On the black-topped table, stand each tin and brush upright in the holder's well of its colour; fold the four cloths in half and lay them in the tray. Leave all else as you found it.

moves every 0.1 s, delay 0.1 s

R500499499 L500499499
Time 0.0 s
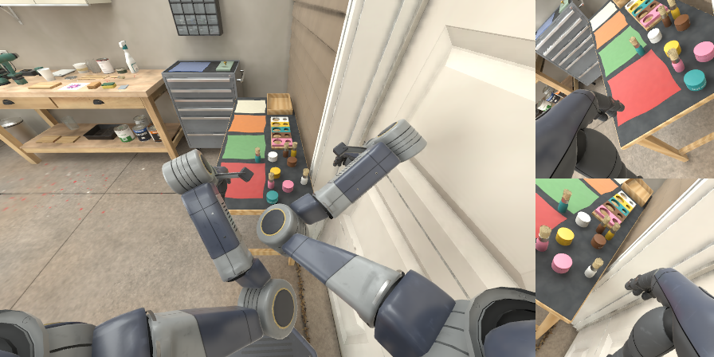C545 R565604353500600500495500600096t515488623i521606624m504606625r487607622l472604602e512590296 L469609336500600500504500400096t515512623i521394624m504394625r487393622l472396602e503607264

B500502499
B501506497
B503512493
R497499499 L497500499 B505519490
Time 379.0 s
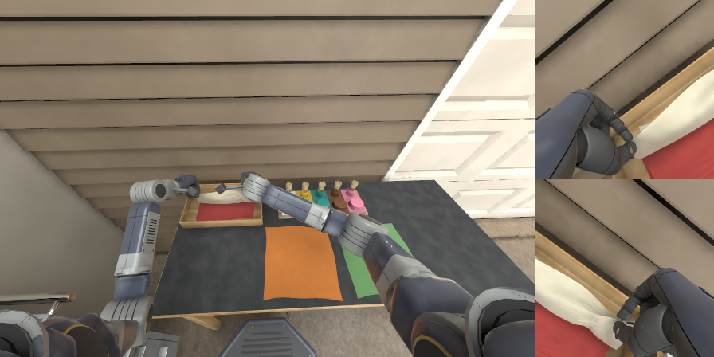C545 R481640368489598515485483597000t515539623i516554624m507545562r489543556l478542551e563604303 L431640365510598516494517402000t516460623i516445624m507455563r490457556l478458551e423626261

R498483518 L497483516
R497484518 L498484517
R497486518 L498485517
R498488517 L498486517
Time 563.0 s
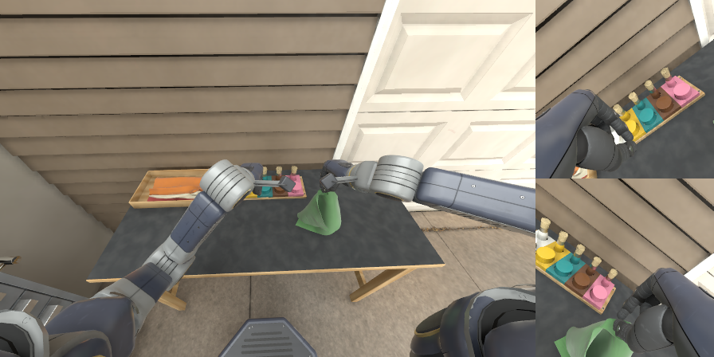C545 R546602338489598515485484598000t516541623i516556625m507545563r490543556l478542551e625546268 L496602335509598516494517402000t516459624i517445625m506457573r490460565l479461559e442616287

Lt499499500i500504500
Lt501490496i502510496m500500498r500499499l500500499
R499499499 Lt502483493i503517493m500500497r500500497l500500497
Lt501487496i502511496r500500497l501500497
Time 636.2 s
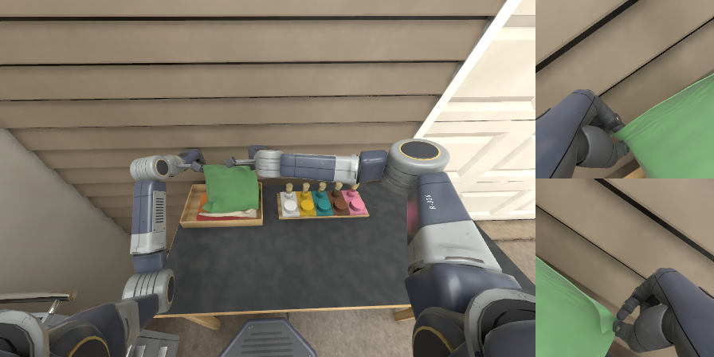C545 R488616376481594528486469594000t516540623i516555625m507545563r490543556l478542551e576560314 L441619375516594530494531405000t507454623i520454624m506455563r490457556l478458551e434624272

hold
hold
hold
hold
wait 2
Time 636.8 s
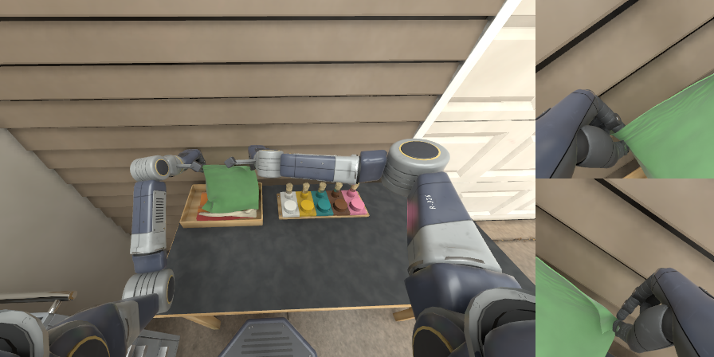C545 R488616376481594528486469594000t516540623i516555625m507545563r490543556l478542551e576560314 L441619375516594530494531405000t507454623i520454624m506455563r490457556l478458551e434624272

hold
hold
hold
hold
hold
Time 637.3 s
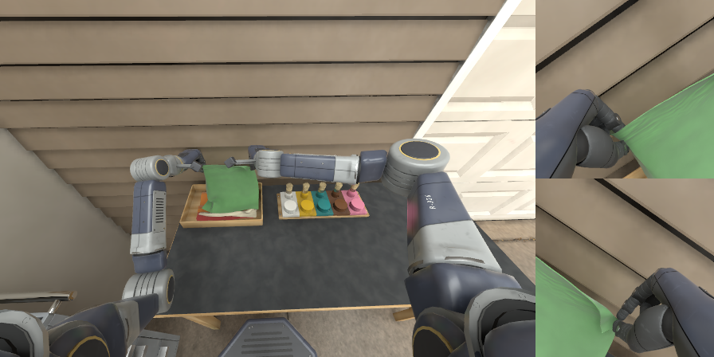C545 R488616376481594528486469594000t516540623i516555625m507545563r490543556l478542551e576560314 L441619375516594530494531405000t507454623i520454624m506455563r490457556l478458551e434624272

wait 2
R500497498 L500498498499497499500
R500496496 L499496496498494497500
R500495495499500500500 L499494495497491495500
R500494495 L499494494497488494500
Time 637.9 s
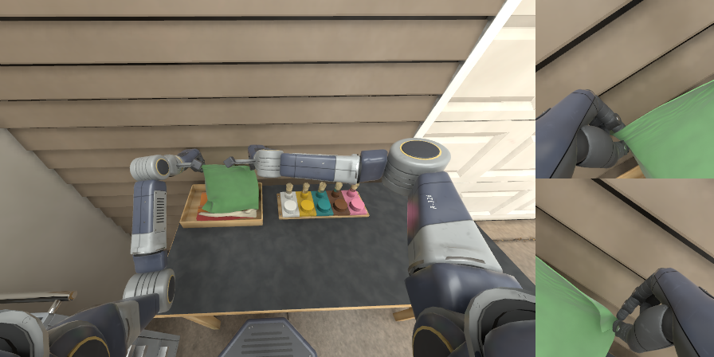C545 R488615375481594528486470594000t516540623i516555625m507545563r490543556l478542551e576560314 L441617374518594528503528404000t507454623i520454624m506455563r490457556l478458551e434624273

R499494494499500499500 L498493494496487494500
R499494493 L498493494496487494500
R499493493499500500500 L498492494496487494500
R499492493 L498493493496487494500
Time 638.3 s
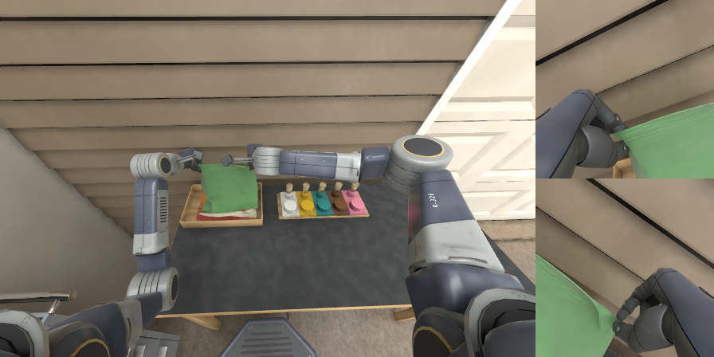C545 R487612373482595527486471595000t516540623i516555625m507545563r490543556l478542551e576558314 L440615372521594527522523405000t507454623i520455624m506455563r490457556l478458551e436624274

R499492494499500500500 L499493493496487494500
R499493493 L498493494495487493500
R499493493499500500500 L498493494495487493500
R499493493498500500500 L498493494496487494500
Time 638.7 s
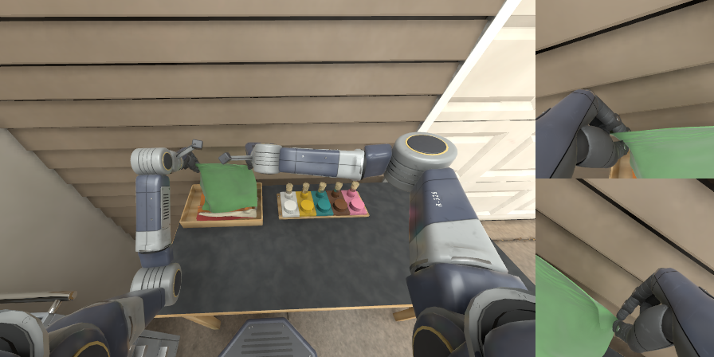C545 R486609371482595525486472595000t516540623i516555625m507545563r490543556l478542551e576557314 L439612369525593525542513410000t506454622i520456623m506455563r490457556l478458551e437623276

R499492494 L498493493496487494500
R499492493499500500500e498492500 L498493493496487494500
R499493493 L498493494496486494500
R499494494499500499500 L498493494496487494500
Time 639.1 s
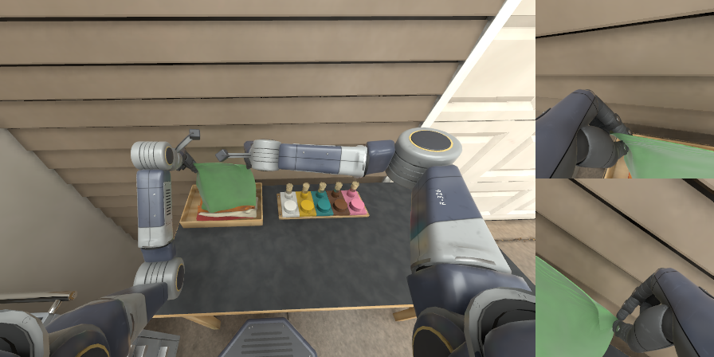C545 R486607368482596523486474596000t516540624i516555625m507545563r490543556l478542551e576555314 L438610367529592525560503420000t506454622i520456623m506455563r490457556l478458551e438622279

R499494495 L499494494496488494500
R500495495499500500500 L499494494496489494500
R500496495 L499496495497491495500t510488497
R500496497 L499496496498494497500
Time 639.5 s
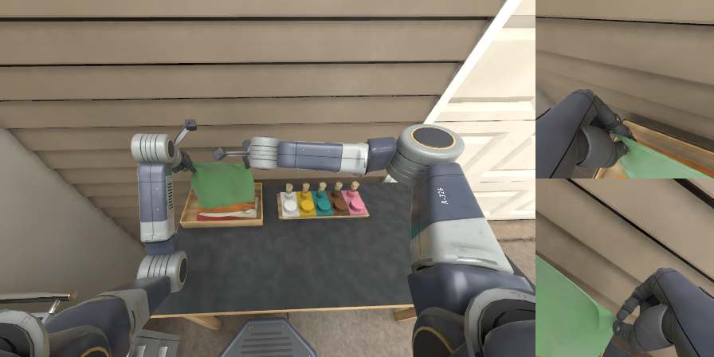C545 R485605366483596522486476596000t516540624i516555625m507545563r490543556l478542551e575553314 L438607365533591526574493433000t506453622i520456623m506455563r490457556l478458551e440619282

L499497497498497499500
R501499498
L500500499500500500500
hold
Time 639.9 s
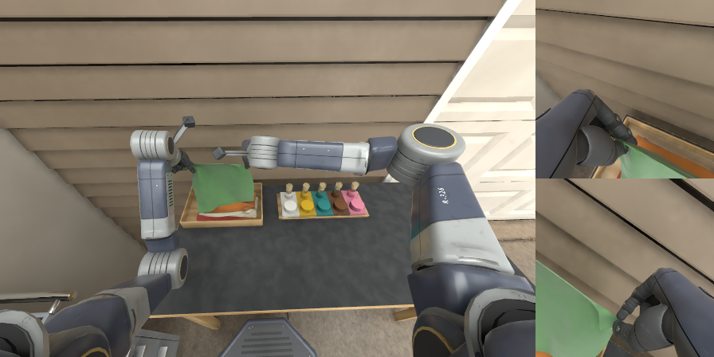C545 R485604366483596522486476596000t516540624i516555625m507545563r490543556l478542551e575552314 L438607364533591525576490436000t506453623i520456623m506455563r490457556l478458551e440618284

hold
hold
hold
hold
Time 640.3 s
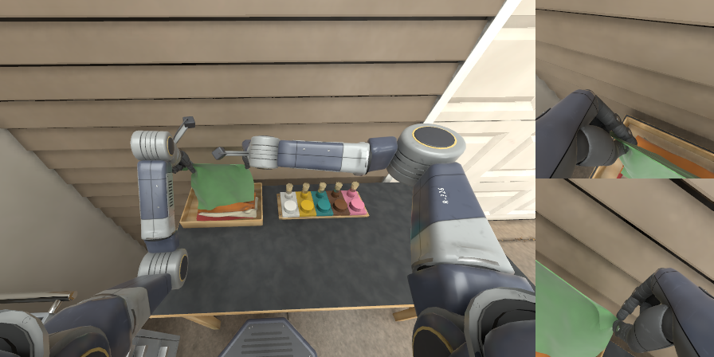C545 R485604366483596522486476596000t516540624i516555625m507545563r490543556l478542551e575552314 L438607364533591526576490436000t506453623i520456623m506455563r490457556l478458551e440618284

hold
hold
hold
hold
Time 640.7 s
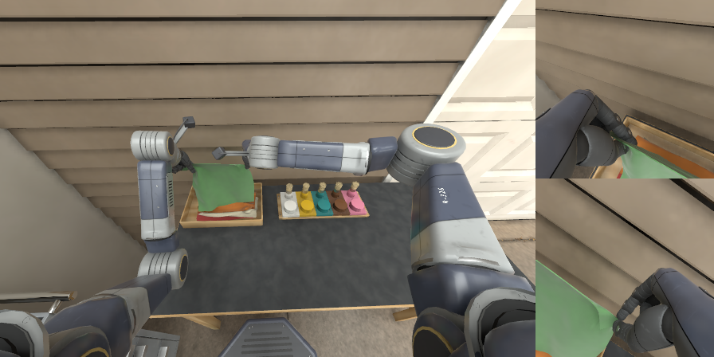C545 R485604366483596522486476596000t516540624i516555625m507545563r490543556l478542551e575552314 L438607364533591526576490436000t506453623i520456623m506455563r490457556l478458551e440618284

hold
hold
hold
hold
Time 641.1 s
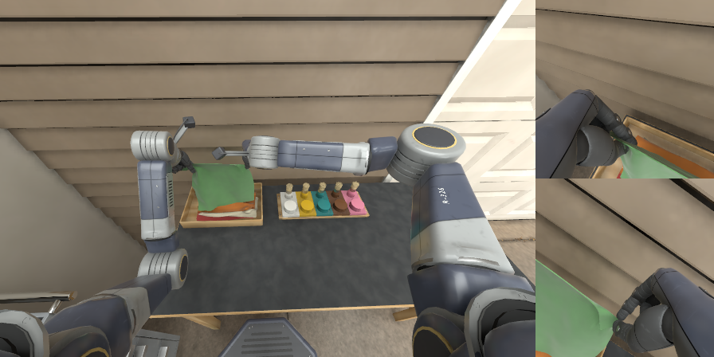C545 R485604366483596522486476596000t516540624i516555625m507545563r490543556l478542551e575552314 L438607364533591526576490436000t506453623i520456623m506455563r490457556l478458551e440618284

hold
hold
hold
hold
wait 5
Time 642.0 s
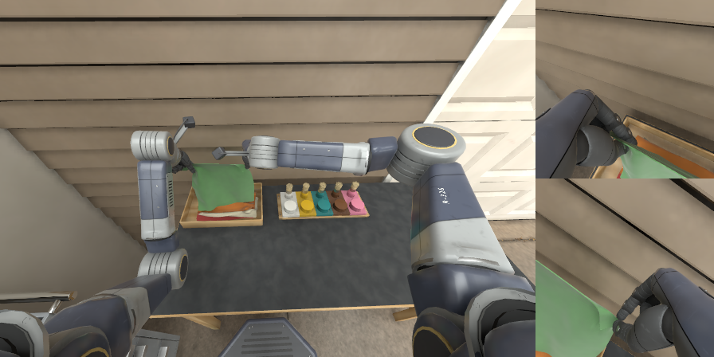C545 R485604366483596522486476596000t516540624i516555625m507545563r490543556l478542551e575552314 L438607364533591526576490436000t506453623i520456623m506455563r490457556l478458551e440618284

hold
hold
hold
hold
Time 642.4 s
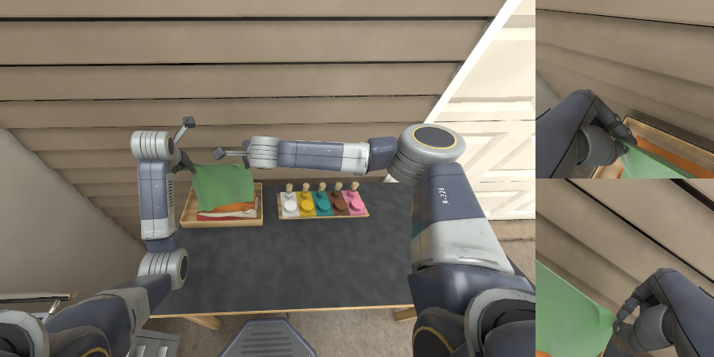C545 R485604366483596522486476596000t516540624i516555625m507545563r490543556l478542551e575552314 L438607364533591526576490436000t506453623i520456623m506455563r490457556l478458551e440618284

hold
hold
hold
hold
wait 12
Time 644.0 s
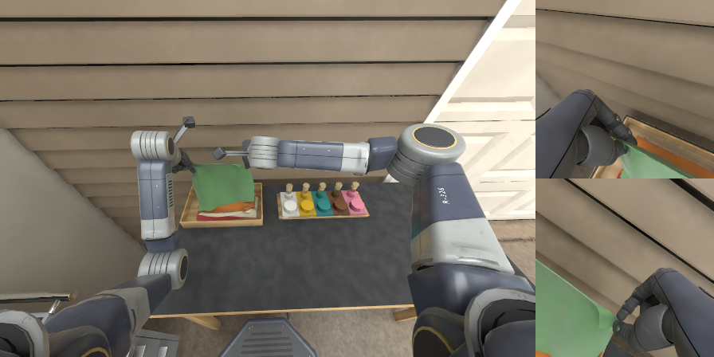C545 R485604366483596522486476596000t516540624i516555625m507545563r490543556l478542551e575552314 L438607364533591526576490436000t506453623i520456623m506455563r490457556l478458551e440618284

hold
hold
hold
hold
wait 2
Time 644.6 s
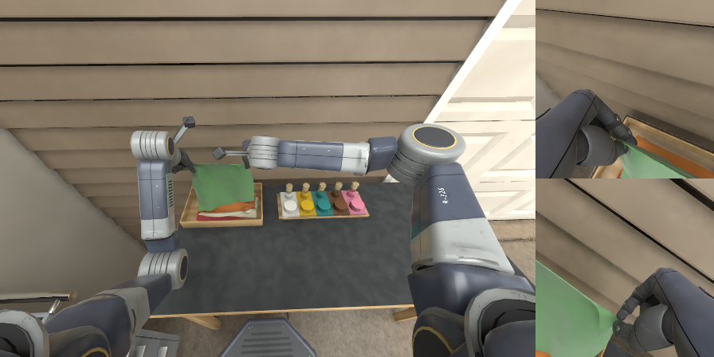C545 R485604366483596522486476596000t516540623i516555625m507545563r490543556l478542551e575552314 L438607364533591526576490436000t506453623i520456623m506455563r490457556l478458551e440618284

R500497497 L500495497
R500495494499500500500 L500492494499500500500
R501493491 L500490491e495495505
R501493490499500500500 L500489489499500500500
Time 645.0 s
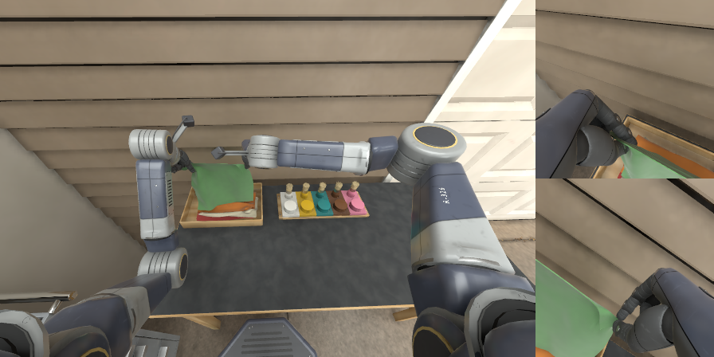C545 R485603365483596521486476596000t516540623i516555625m507545563r490543556l478542551e575552314 L438605363533591525576490436000t506453623i520456623m506455563r490457556l478458551e440618284

R501495487 L500491487499500500500
R501497485499500499500 L500495485
R501498484e500494499 L500498484499500499500
R500499483499500500500 L500499484
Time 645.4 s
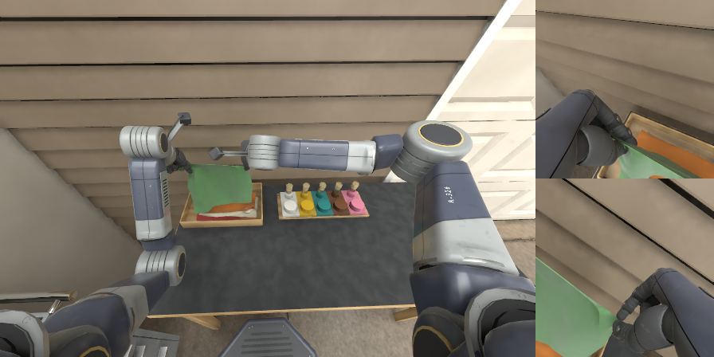C545 R485601360483596520486477596000t516540624i516555625m507545563r490543556l478542551e576550314 L438602358533591524576489436000t506453623i520456623m506455563r490457556l478458551e439617285

R501501484 L500500484499500500500
R501503485499500500500 L500502485
R501507489 L501507489499500500500
R501510494 L501510494
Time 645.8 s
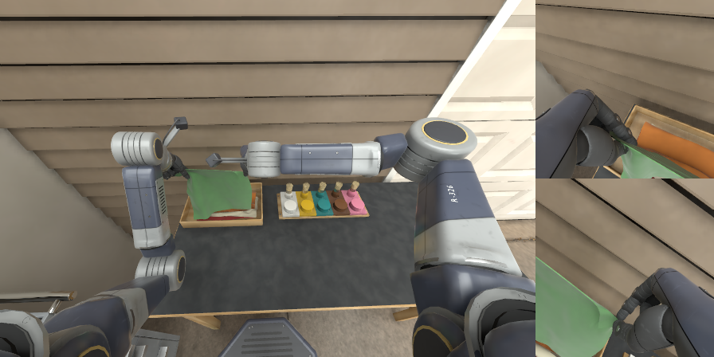C545 R485601353483597519486479597000t516540623i516555625m507545563r490543556l478542551e576549313 L438602352533592523576488436000t506453623i520456623m506455563r490457556l478458551e439619282

R501510502501500500500 L500509502501500500500
R500507509 L499507509502500500500
R500504513502500500500e497502501 L499505513502500500500
R500503514502500500500e497502501 L500503514502500500500
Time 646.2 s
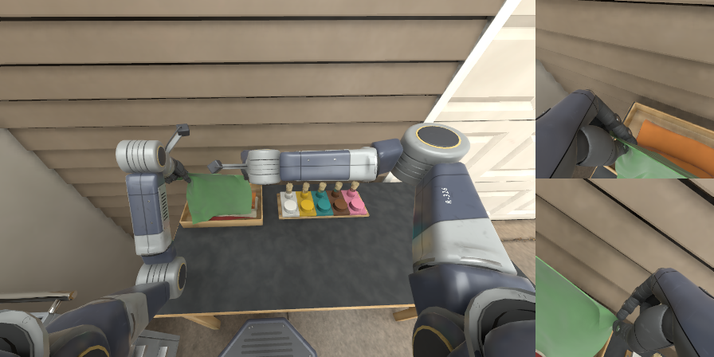C545 R485605354483597520486478597000t516540623i516555625m507545563r490543556l478542551e576552314 L438607352533591524576489436000t506453623i520456623m506455563r490457556l478458551e439622280

R501502514502500500500e498504501 L500502514502500500500
R501502514502500501500e500503500 L500502513502500500500
R501502514502500501500 L500501513502499500500
R500502514502500500500 L500501514502499500500
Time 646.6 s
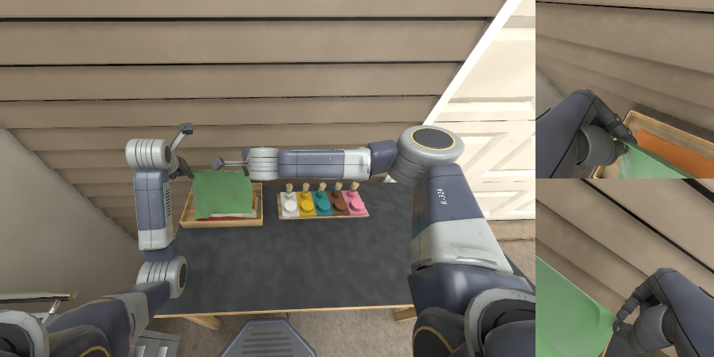C545 R485607361483596522486475596000t516540623i516555625m507545563r490543556l478542551e576553314 L438608359533591526576491436000t506453623i520456623m506455563r490457556l478458551e440621280

R500502514502500500500 L499501514503500500500
R501503514502500500500 L499504513
R501504513 L500505512
R500506512502500501500 L500506512502500500500
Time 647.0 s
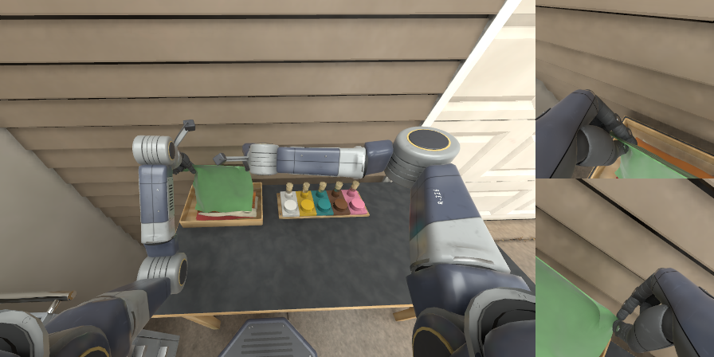C545 R485608367483595525486473595000t516540623i516555625m507545563r490543556l478542551e575554314 L437609366533590528576492436000t506453623i520456623m506455563r490457556l478458551e440620282

R500508512e497504501 L499507512
R500509511 L499508511
R500508511501500500500 L500508511502499500500
R501508511502500500500 L500508511
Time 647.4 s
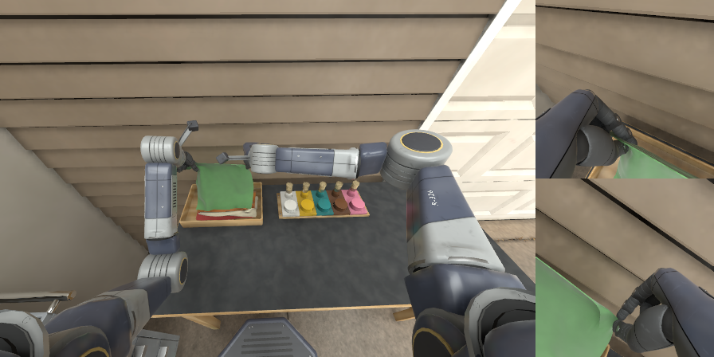C545 R484611373482595526486471595000t516540623i516555625m507545563r490543556l478542551e573556315 L437612371533590530576493436000t506453623i520456623m506455563r490457556l478458551e440619282

R501507510 L500508510
R501507509 L500506508501500500500
R501506507501500500500 L500505506
R501504505 L500504505501500499500
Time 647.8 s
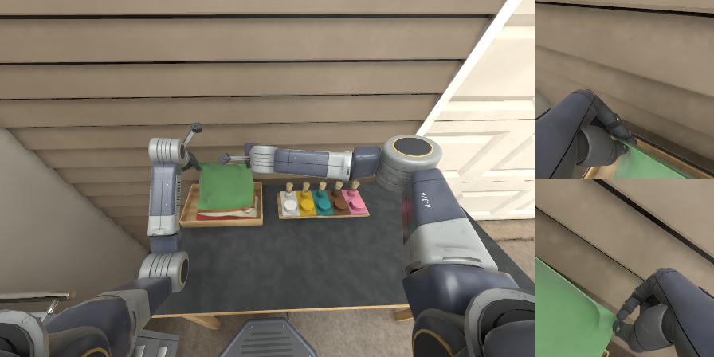C545 R484615378482594527486470594000t516540623i516555625m507545563r490543556l478542551e572559315 L437616376533589531577494436000t506453623i520456623m506455563r490457556l478458551e441619282

R500501502
L500499500501500500500
R501499499
hold
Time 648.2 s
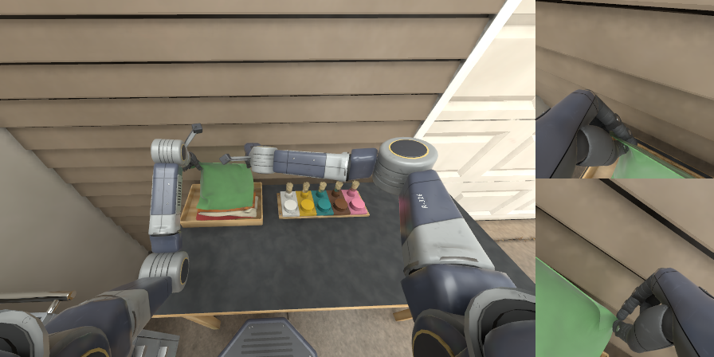C545 R484616380482594528486469594000t516540623i516555625m507545563r490543556l478542551e571560315 L437617378533589532577495436000t506453623i520456623m506455563r490457556l478458551e441619282

hold
hold
hold
hold
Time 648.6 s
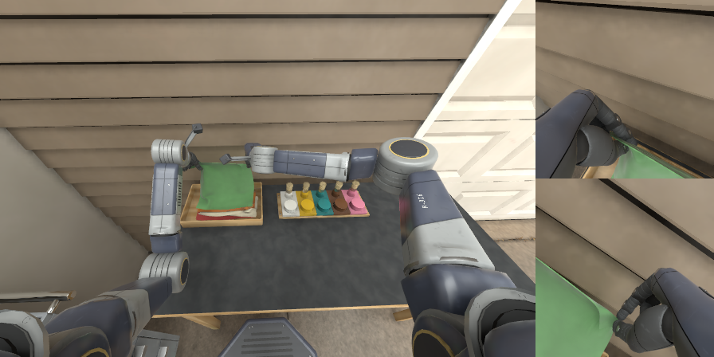C545 R484616380482594528486469594000t516540623i516555625m507545563r490543556l478542551e571560315 L437617378533589532577495436000t506453623i520457623m506455563r490457556l478458551e441620282

hold
hold
hold
hold
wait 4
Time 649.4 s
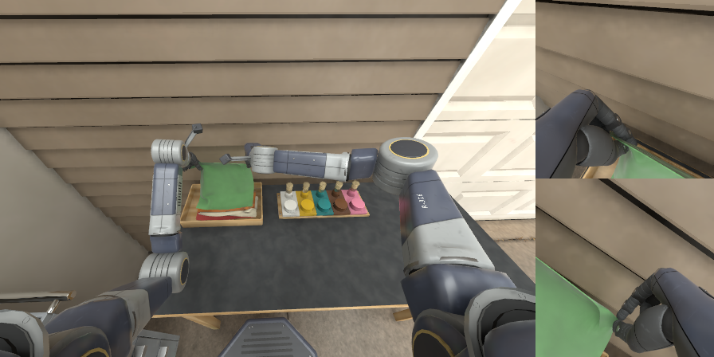C545 R484616380482594528486469594000t516540623i516555625m507545563r490543556l478542551e571560315 L437617378533589532577495436000t506453623i520457623m506455563r490457556l478458551e441620282

hold
hold
hold
hold
R500502501 L500502500
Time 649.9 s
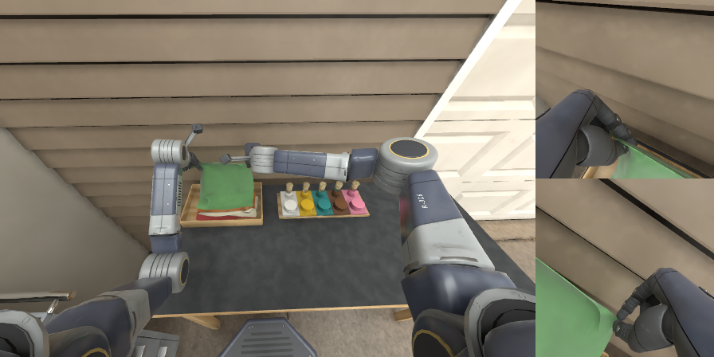C545 R484616380482594528486469594000t516540623i516555625m507545563r490543556l478542551e571560315 L437617378533589532577495436000t506453623i520457623m506455563r490457556l478458551e441620282

R500505502501500500500 L500505502
R501508504 L500508504501500500500
R501510505501500501500e495506501 L500510505502500500500
R501512506502500501500e494508501 L500512506502500500500
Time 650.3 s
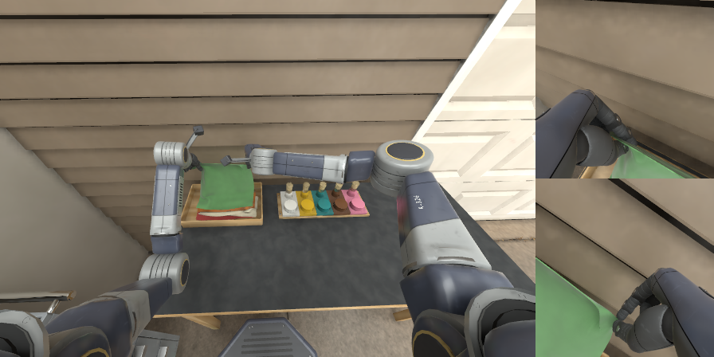C545 R484619382482594529486469594000t516540623i516555625m507545563r490543556l478542551e571562316 L437620380533588533577495436000t506453623i520457623m506455563r490457556l478458551e441620282

R501513506e494510501 L500513506502500500500
R501515506502500500500e493511501 L500515506
R500514506 L500515506501500500500
R500515505 L500515505
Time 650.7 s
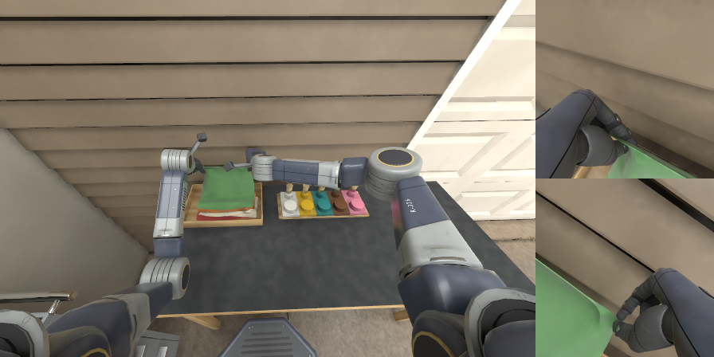C545 R484626385481593531486466593000t516540623i516555625m507545563r490543556l478542551e569566316 L437627383533588535577497436000t506453623i520457623m506455563r490457556l478458551e441622280

R501516503 L500516503
R501516502 L500515502
R501516502 L500515502
R501516502 L500515502
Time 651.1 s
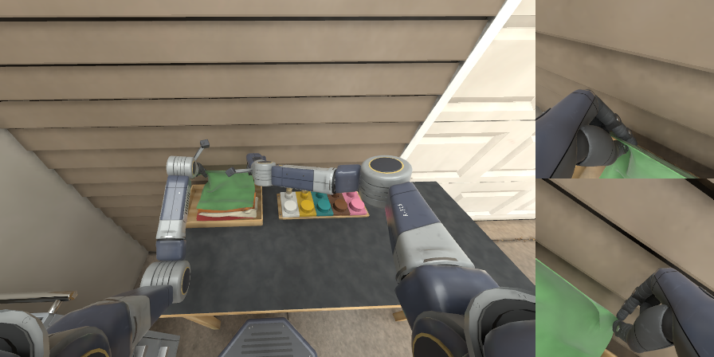C545 R484633387481593531486466593000t516540623i516555625m507545563r490543556l478542551e567571315 L437635385533588535577497436000t506453623i520457623m506455563r490457556l478458551e442623278

R500515501e493508500 L500515501
R500513500e494506500 L500513500
R501511499e497506499 L500511499
R501509499 L500509499
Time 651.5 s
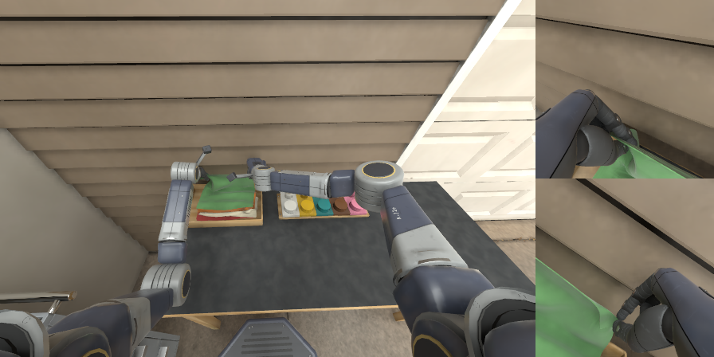C545 R484639388481593531486466593000t516540623i516555625m507545563r490543556l478542551e565575315 L437641386533588535577497436000t506453623i520457623m506455563r490457556l478458551e442624276

R501506499 L500507499
R501503499
hold
hold
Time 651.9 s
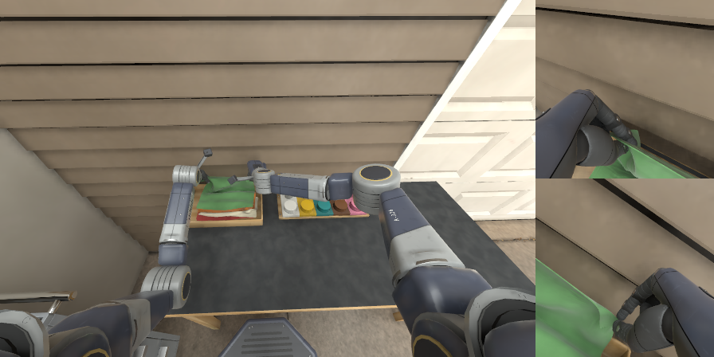C545 R484642388481593531486466593000t516540623i516555625m507545563r490543556l478542551e565577315 L437644386533588535577497436000t506453623i520457623m506455563r490457556l478458551e443624275

hold
hold
hold
hold
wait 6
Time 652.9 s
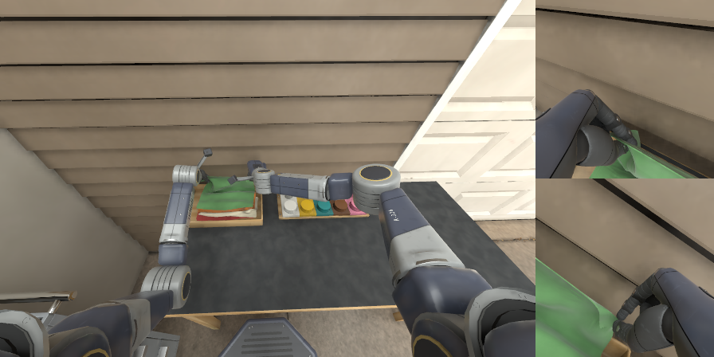C545 R484642388481593532486466593000t516540623i516555625m507545563r490543556l478542551e565577315 L437644386533588535577497436000t506453623i520457623m506455563r490457556l478458551e443624276

hold
hold
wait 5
R501508481502501500500 L501506483503500500500
R502516463505501501500 L501513467506500500500
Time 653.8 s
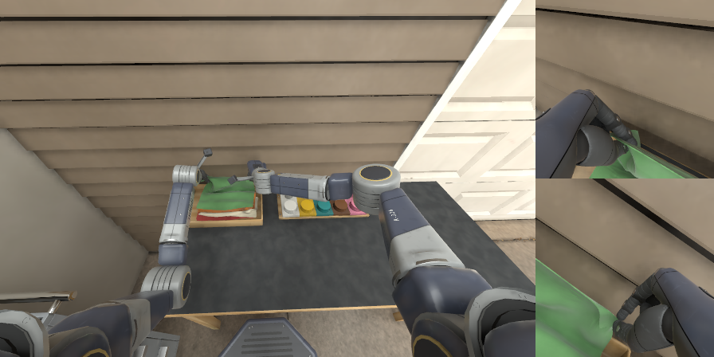C545 R484642387482593532487465593000t516540623i516555625m507545563r490543556l478542551e565577314 L437644385533587536577498436000t506453623i520457623m506455563r490457556l478458551e443624275

R503517454509500501500e514526490 L501514460510500500500
R502513456511500501500e511523490 L501509463512500500500
R501507473507500501500 L501505477508500500500
L500502492
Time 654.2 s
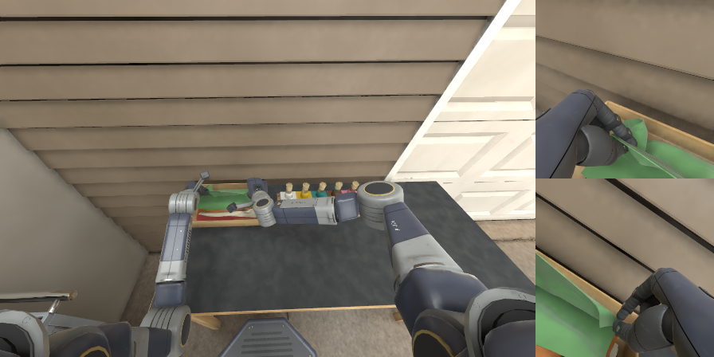C545 R484649370480588543488454588000t516540623i516555625m507545563r490543556l478542551e570587311 L437649371532582548577507436000t506453623i520457623m506455563r490457556l478458551e446633256

R500501500500500500500
R500501500
hold
hold
